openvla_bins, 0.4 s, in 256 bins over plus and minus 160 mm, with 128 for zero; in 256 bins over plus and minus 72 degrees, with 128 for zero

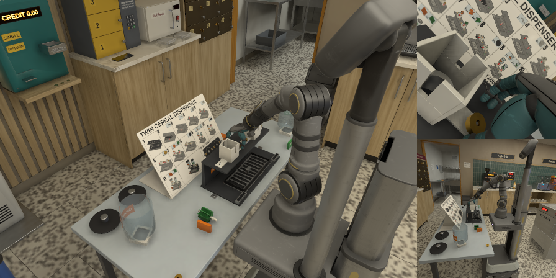R 116 22 1237, 1 82 57, -81 -33 48, 47, tips 12 9 105, 20 70 105, 5 69 105. Base. Camera 887, -1 -82 -57

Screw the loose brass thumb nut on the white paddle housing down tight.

133 131 126 128 126 126 115 128 132 128 128 124 128 128 124 128 128 128 128
